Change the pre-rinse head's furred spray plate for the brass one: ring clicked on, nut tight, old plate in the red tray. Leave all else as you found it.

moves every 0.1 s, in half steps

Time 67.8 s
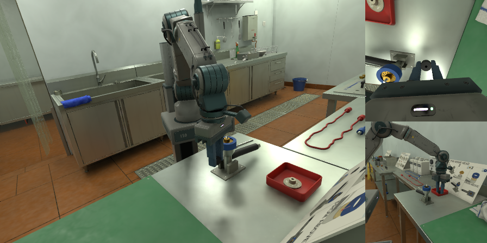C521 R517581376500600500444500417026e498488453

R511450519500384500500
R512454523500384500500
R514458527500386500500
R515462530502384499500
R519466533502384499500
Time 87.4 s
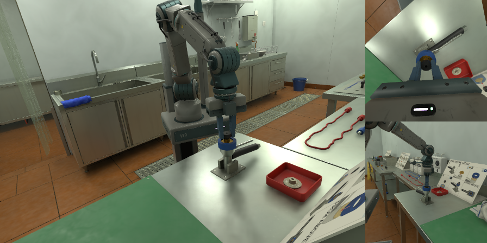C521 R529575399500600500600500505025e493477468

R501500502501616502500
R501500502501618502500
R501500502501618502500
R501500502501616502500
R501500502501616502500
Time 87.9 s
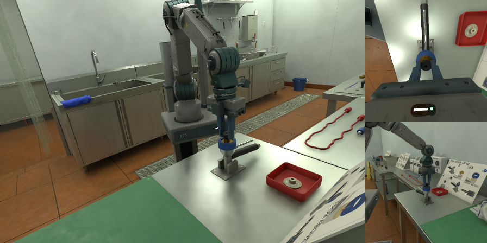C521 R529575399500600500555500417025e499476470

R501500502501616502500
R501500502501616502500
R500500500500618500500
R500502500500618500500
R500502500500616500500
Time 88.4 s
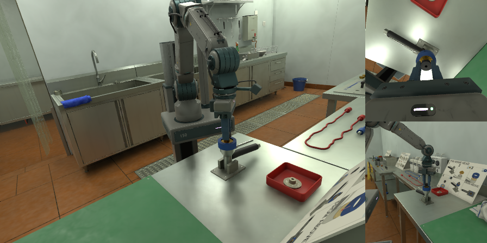C521 R529575399500600500456500410025e505475472

R500500500500616500500
R502500499500618500500
R502500499500618500500
R500500500500616500500
R500500500500616500500
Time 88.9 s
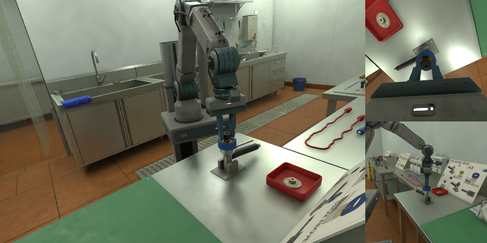C521 R529575399500600500400500492025e510475473

R500500500500618500500
R500500500498618501500
R500500500498616501500
R500500500498616501500
R500500500498616501500
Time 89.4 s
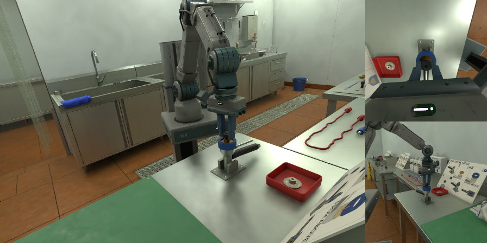C521 R529575399500600500442500582025e515475474

R500500500498618501500
R498500501498616501500
R498500501498616501500
R498500501498616501500
R498500501498618501500
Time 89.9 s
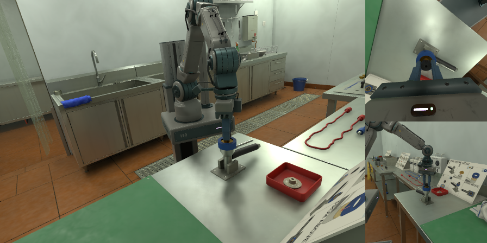C521 R529575399500600501541499591025e521476475

R498500501498618501500e518504505
R498500501498616501500
R498500501498606501500
R499500503498596501500
R499500503499582503500e541510509
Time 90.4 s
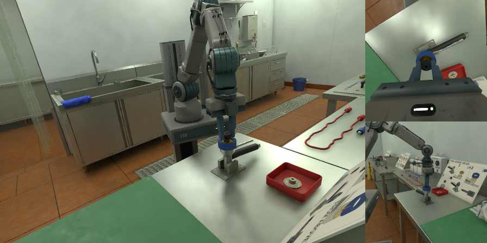C521 R529575399501600500598499521025e526477476

R499500503499550503500
hold
hold
R499500503499498503513
hold
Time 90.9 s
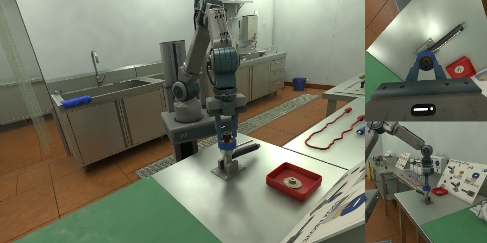C521 R529576399500600500600500506038e530478477

hold
R499500498500472500500
R499500498500430500500
R500498500500400500500
R498500501503390501500
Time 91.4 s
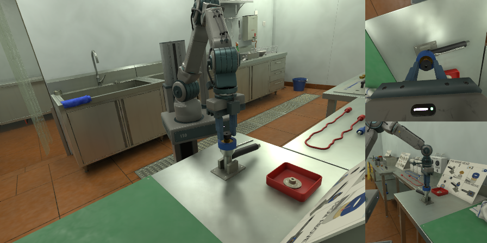C521 R529575399500600500584500554038e527477477

R500500500503390501500
R500500500502390499500
R500500500500390500500
R500500500500390500500
R500500500502390499500
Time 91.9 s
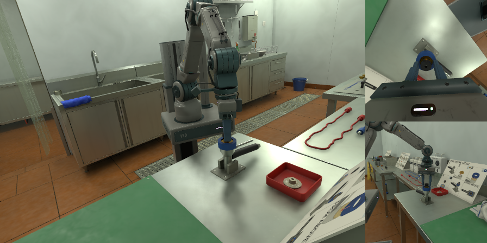C521 R529575399500600500502500600038e521476476

R500500500502390499500
R499500498500390500500
R500500500500390500500
R500500500502390499500
R500500500502390499500
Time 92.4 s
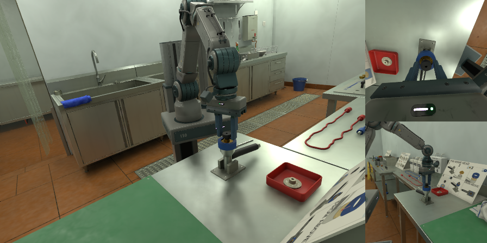C521 R529575399500600500418500557038e515475474

R500500500502390499500
R498500501500388500500
R500500500500388500500
R500500500500390500500
R500500500500390500500
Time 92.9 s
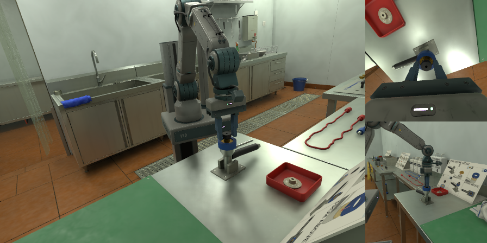C521 R529575399500600500407500463038e510475473

R500500500500390500500
R500500500500390500500
R500500500501390502500
R500500500501390502500
R500500500500390500500
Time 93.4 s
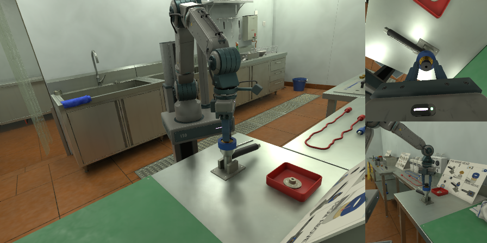C521 R529575399500600500479500402038e505475472

R500500500502390499500
R500500500502390499500
R500500500500390500500e487502495
R500500500499390498500
R500500500500388500500
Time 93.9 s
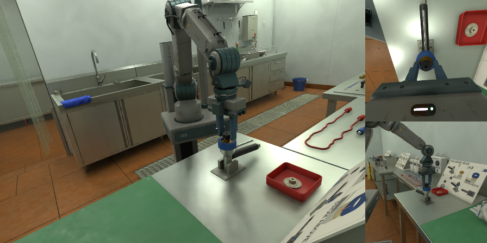C521 R529575399500600500569500428038e501476471

R499500498500388500500
R499500498500390500500
R500498500500390500500
R500500500500418500500
R500500500500460500500
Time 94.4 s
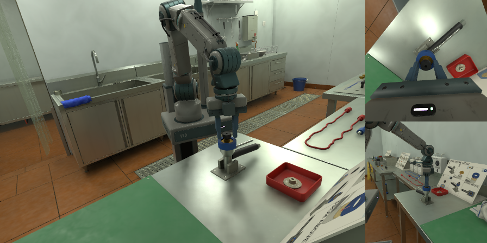C521 R529575398500600500600500505038e495477469

hold
hold
R500500500500500500462
hold
hold
hold
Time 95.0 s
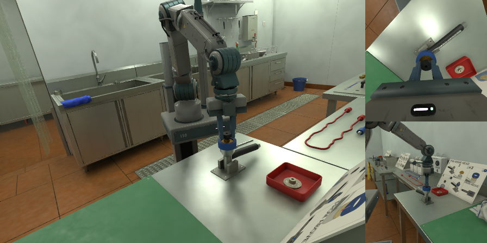C521 R529575398499600500600501507025e495477469

R500500500500510500500
R500500500500548500500
R500500500500588500500
R501500502500610500500
R501500502500614500500
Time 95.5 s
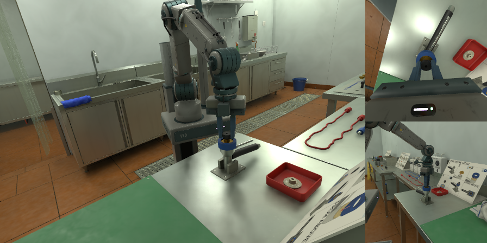C521 R529575398500600500590500457025e498476470

R501500502500612500500
R500500500500612500500
R500500500498612501500
R502500499498614501500
R502500499498614501500
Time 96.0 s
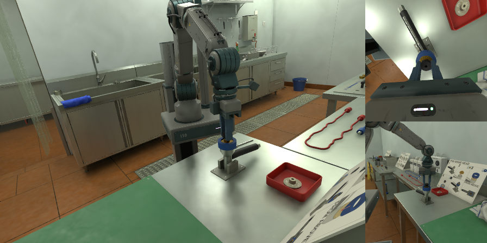C521 R529575399500600500512500401025e504475471

R502500499498612501500
R502500499498612501500
R502500499498612501500
R502500499498612501500
R502500499498612501500
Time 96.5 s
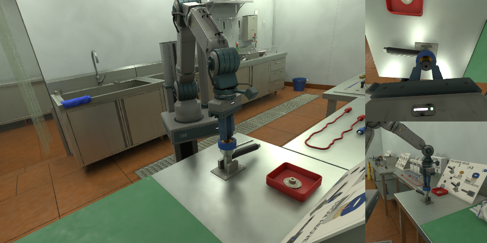C521 R529575399500600501423501436025e509475472

R501500497498614501500
R499500498498614501500
R499500498498612501500
R499500498499612503500
R499500498499612503500
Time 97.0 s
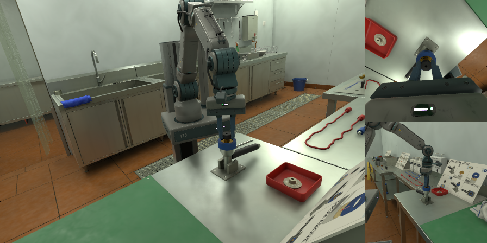C521 R529575399501600501405501530025e513475474

R499500498499612503500
R499500498499614503500
R499500498499614503500
R499500498499612503500
R497500499499612503500
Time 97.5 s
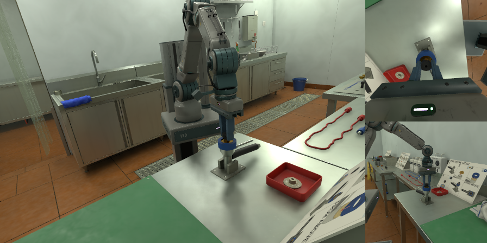C521 R529576399501600500474500597025e519476475

R497500499499612503500
R498500501498614501500
R498500501498614501500
R498500501498614501500
R498498501498612501500
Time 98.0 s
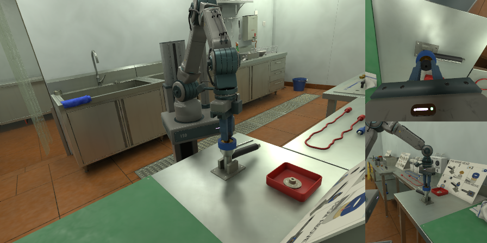C521 R529576398501600500567499574025e525477476

R498498501498602501500
R498498501498566501500
hold
hold
hold
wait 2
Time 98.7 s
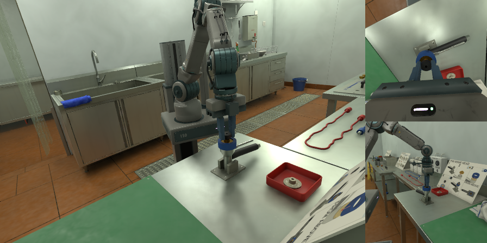C521 R529576399500600500594500535025e528478477

R498498501
hold
R498498501501502502500
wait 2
R498498501500532500500
R498498501500556500500e526508504
R498496501500548500500
hold
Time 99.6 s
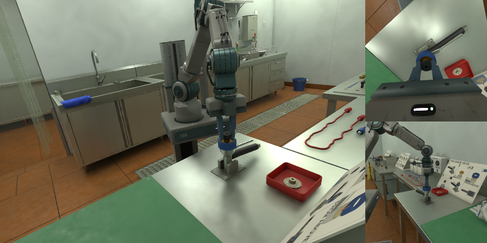C521 R529576399501600500599499511026e531479477

hold
hold
R500496500498504501535
hold
hold
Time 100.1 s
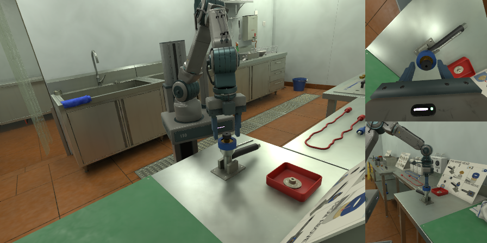C521 R529575399500600499600500508061e531478478

R500502500
R500490500
R498466501e509498511
R498436505501476502540e498488525
R499416513503432501540e469474535
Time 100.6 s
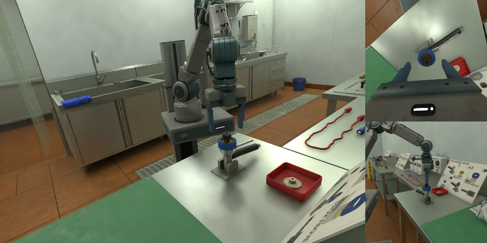C521 R529567399500600500598500520097e532477480

R493404525502398499528
R487404536502384499500
R490418542501394502500
R491440534501416502500
R494464522502446499500
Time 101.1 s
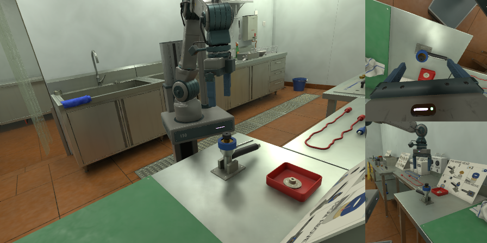C521 R526547408500600499548501588110e517469492

R498484510502474499500
hold
hold
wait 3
R500502500
hold
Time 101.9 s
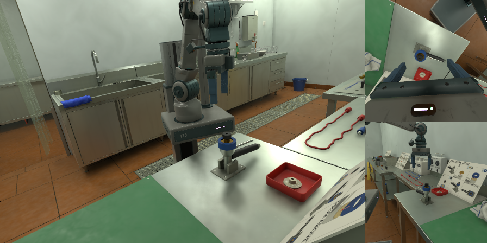C521 R526546408500600500542500591110e515468493

hold
hold
hold
hold
hold
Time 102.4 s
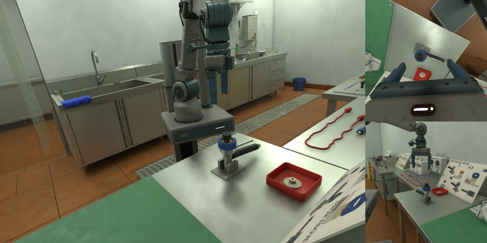C521 R526546408500600500543500591110e515468493

hold
hold
hold
hold
hold
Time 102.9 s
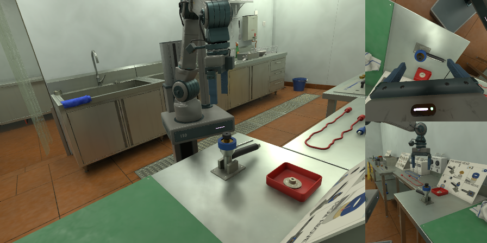C521 R526546408500600500543500591110e515468493

done
